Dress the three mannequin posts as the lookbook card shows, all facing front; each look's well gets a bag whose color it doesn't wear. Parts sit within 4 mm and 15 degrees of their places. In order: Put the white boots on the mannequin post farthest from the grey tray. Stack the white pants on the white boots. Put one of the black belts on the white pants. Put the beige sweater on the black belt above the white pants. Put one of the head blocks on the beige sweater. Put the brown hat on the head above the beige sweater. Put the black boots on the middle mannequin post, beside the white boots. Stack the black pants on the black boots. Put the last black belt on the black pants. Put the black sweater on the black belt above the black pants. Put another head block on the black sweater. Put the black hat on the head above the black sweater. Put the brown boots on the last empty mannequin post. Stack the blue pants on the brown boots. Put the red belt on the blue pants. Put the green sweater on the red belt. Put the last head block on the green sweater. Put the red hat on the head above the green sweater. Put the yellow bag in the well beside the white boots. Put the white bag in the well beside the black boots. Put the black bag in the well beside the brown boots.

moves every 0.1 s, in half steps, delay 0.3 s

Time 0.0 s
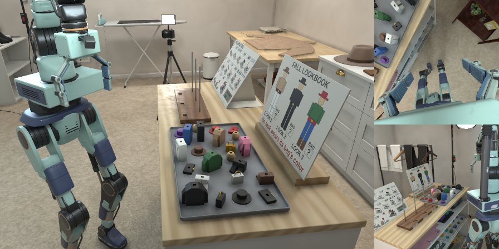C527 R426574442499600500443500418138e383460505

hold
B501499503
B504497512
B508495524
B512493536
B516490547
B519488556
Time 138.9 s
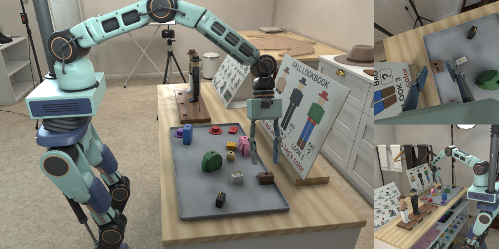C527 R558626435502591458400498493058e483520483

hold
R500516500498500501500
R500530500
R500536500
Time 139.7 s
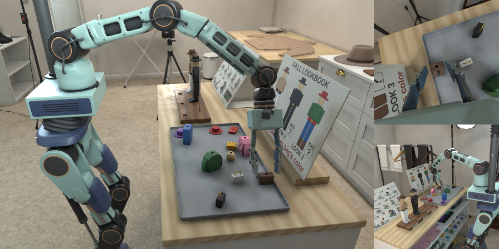C527 R558633434502590457400499493057e484525484

hold
hold
R500496500
R500484500
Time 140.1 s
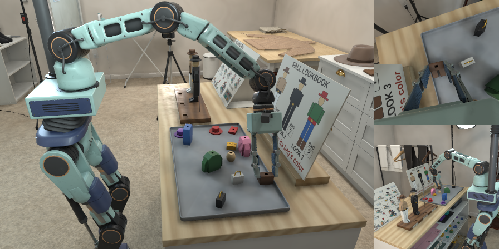C527 R558635434502590457400499493043e484525484

R500468500
R499450504
R496440512500496500500
R486442534500488500500
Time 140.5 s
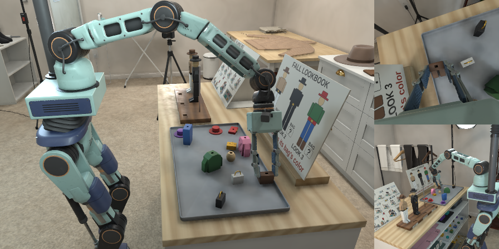C527 R558632434502590457400499493043e484522484

R475452559501480502500
R468454582501470502500
R462454599501464502500e452408539
R458450607501462502500
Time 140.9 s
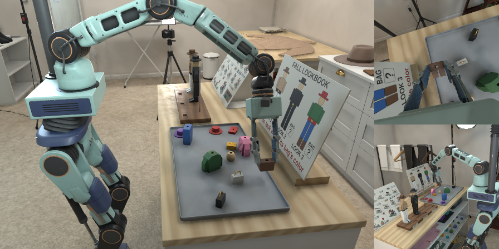C527 R557622437505590457401500488043e481513486

R456450608501462502500
R457452605501462502500
R458452607501460502500
R458450609501460502500
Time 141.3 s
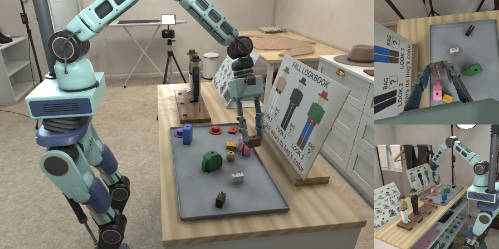C527 R548610460517590460408500460043e467489498

R460452606501462502500
R458452607501462502500
R457452605501462502500e439460506
R460450608501460502500
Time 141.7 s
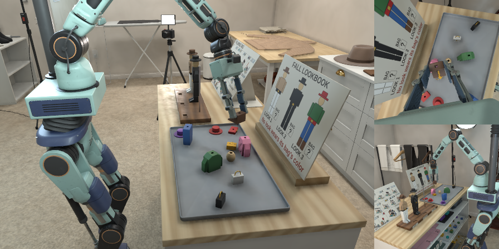C527 R540601481527590466422500437043e456478503

R458450609501462502500
R458452609501462502500
R460454606501462502500
R460452606501460502500
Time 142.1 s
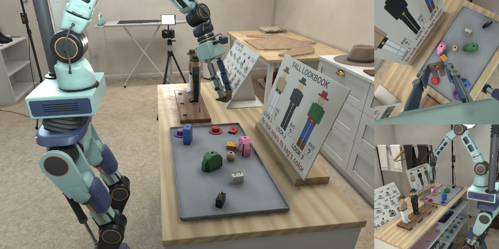C527 R531590504535590475444499417043e442469506

R458450609502460499500
R457452609502460499500
R456458608501460502500
R461470597501464502500
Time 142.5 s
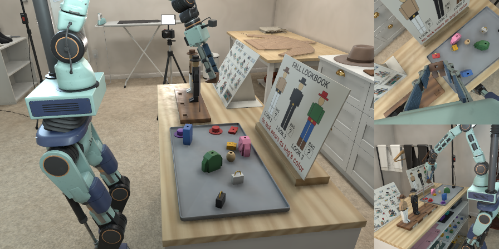C527 R522579527540591486470499405043e430463507

R469484584501470502500
R479500562502478499500
R487514538502486499500
R494512515
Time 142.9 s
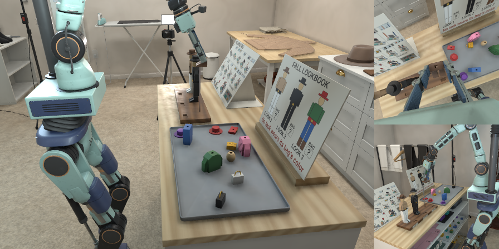C527 R512570552542591500502499400043e422461509

R497506505
hold
hold
R502506499
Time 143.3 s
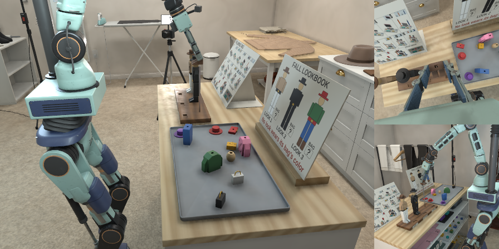C527 R510571559542591504510500401043e422461510

R502514499499498498500
R502516499
R501514497
R499518498
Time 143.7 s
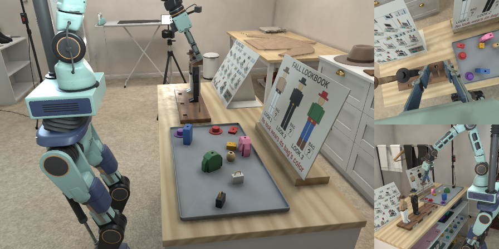C527 R509573560542591504510500401043e423461510

R500530500
R501548502
R500564500
R500580500
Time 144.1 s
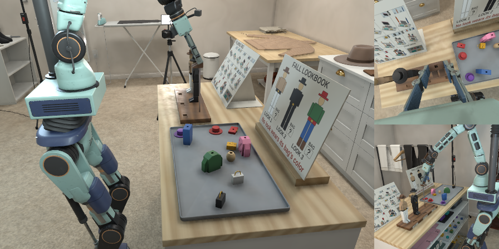C527 R510577559543590504511499401043e425462511

R500588500e548528537
R500594500
R500594500
R500590500
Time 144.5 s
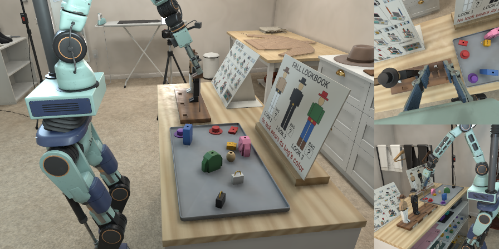C527 R509592559543590504511499401043e434466517

R500588500
R500572500e504544587
R500554500
R499544496498502501500
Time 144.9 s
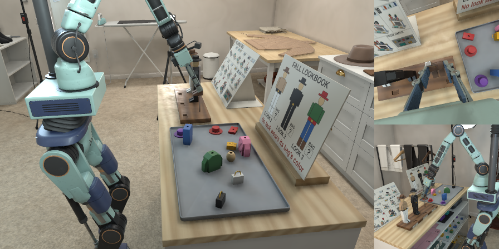C527 R509610559543590505511500401043e440473529

R499544496
R501540497
R501528497502500499500
R499518498500500500512
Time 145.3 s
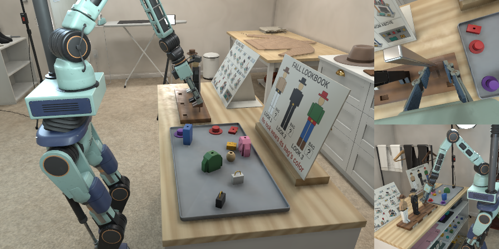C527 R509624559542591503511498401043e445482541

R499508498500500500500
hold
R500500500
hold
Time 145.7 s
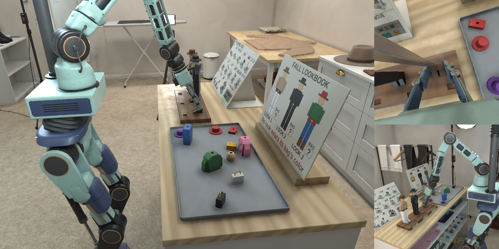C527 R509629559542591504511499401043e451485538

hold
hold
R500484500
R500470500
R500460500
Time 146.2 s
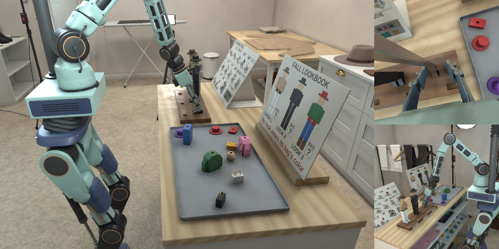C527 R509630559542590504511499401055e451485538

R500456500
R501452502
R500444500
R502422493498498501500
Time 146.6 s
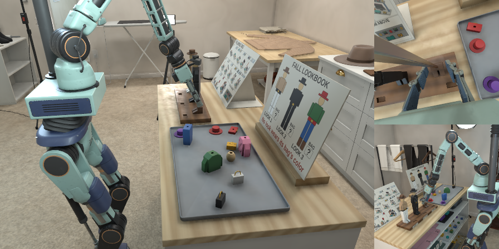C527 R509623559542590504511499401055e446481539

R501396491499496503486
R497382491501494502500
R497380491501494502500
R497388491499494503500
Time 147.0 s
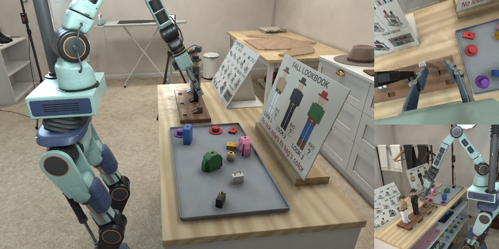C527 R510608559543590504512499401055e440473530

R499398490499492504500
R497422480500488506500
R495450466498482507500
R493480448497470509500
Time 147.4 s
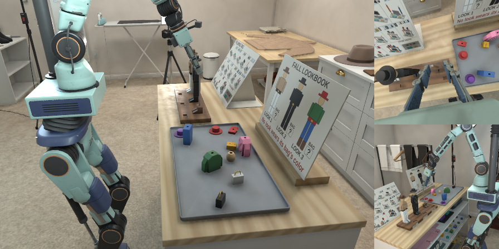C527 R509583556541591506516499401041e430463511

R489506434494460515500
R486538420492454515500
R484562415492450515500
R482572409491448516500
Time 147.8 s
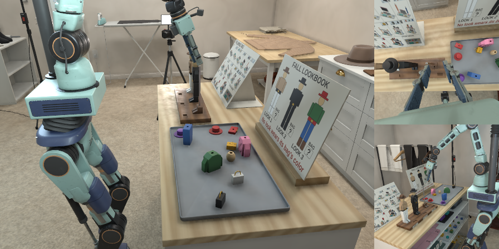C527 R507574548534593511533499406041e421460503

R482576407489446516500
R482576407485446513500
R482576407483446512500
R480578408482446510500e554536452
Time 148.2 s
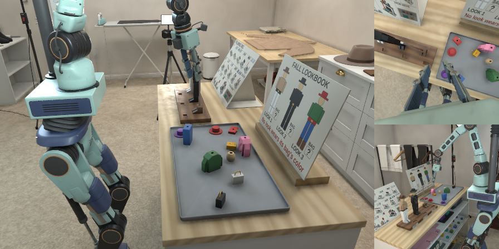C527 R503589526515598515569501428041e430463492

R483578411482450508500
R485574425485458505500
R489564442487468504500
R492550463491478503500
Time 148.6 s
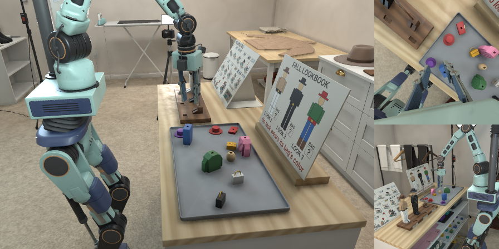C527 R499606506502600507592501460041e442471481

R496534480494488500500
R497516492
hold
R501498502500500500500
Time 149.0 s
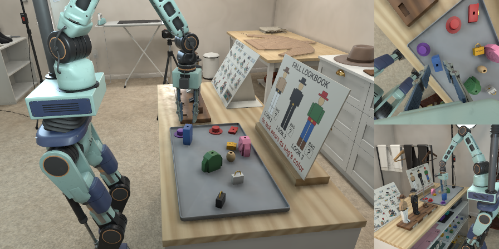C527 R497617498499600501597501477041e449476478

hold
R502500499
R502504499
R500518500
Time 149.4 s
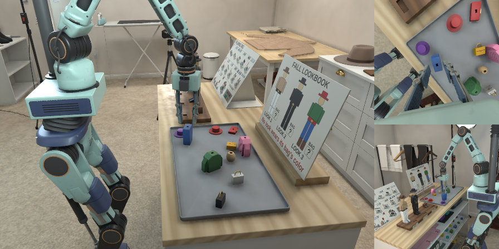C527 R497618497500600501597501478041e450476479

R498530501
R500532500
R500528500500500500478
R500516500
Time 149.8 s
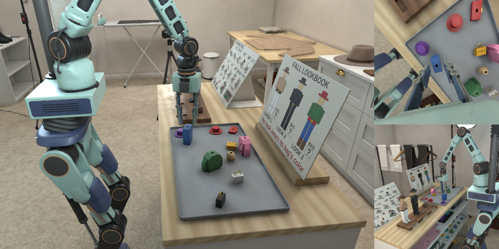C527 R497622497499600501597501478041e452478479

hold
hold
hold
hold
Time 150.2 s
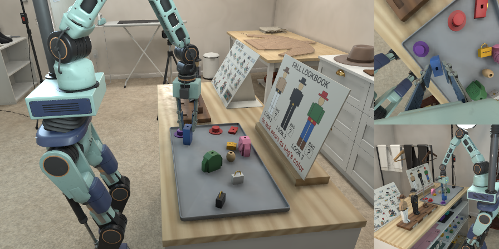C527 R497625497499600501597501478028e455480479

R500496500500500500491
R501482502
R502464506500498500500
R504438520500496500500
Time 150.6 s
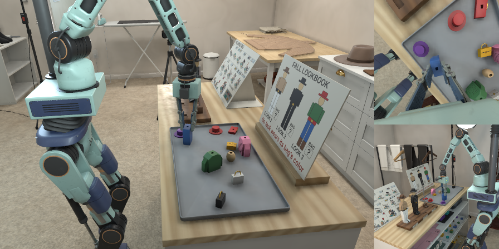C527 R497625497499600501597501478027e455480479

R508418535500494500500
R513406557500492500500
R518402572500490500500
R519404582501488502500
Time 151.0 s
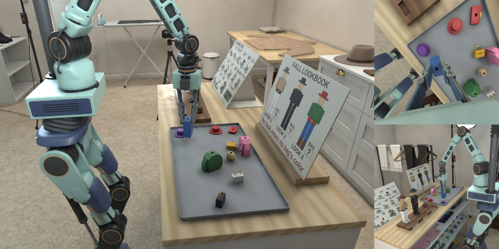C527 R498615500500600500598500479027e450476480

R520408586501486502500
R520412586500486500500
R521412588500488500500
R520410590502488499500
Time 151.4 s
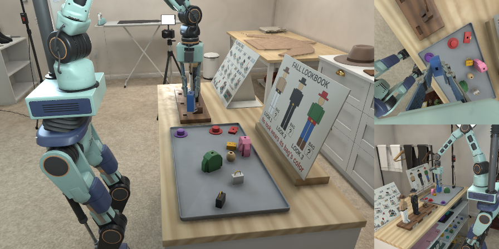C527 R501594516499600500599501487027e441469486

R521412588502486499500
R521410588500486500500
R521416588501488502500
R518436580500488500500
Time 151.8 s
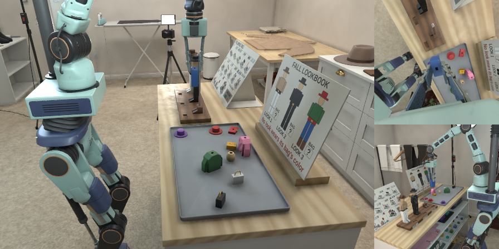C527 R506575535500600500600500497027e438467492

R518456572500488500500e535520522
R515484556502492499500
R510510535502496499500
R504526518
